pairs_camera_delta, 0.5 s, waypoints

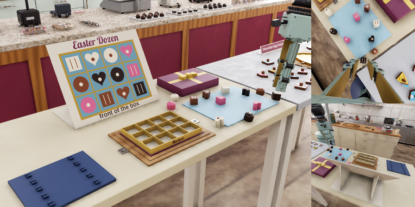R 446 -74 1187, -15 93 33, 10 -32 94, 38. Base. Camera 503, 0 -91 -42

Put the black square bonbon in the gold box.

position x=-6 y=+22 z=+8 rotation rx=+1.3 ry=+0.3 rz=-0.7 | base forward=+0 left=+0 turn_left=+0.0
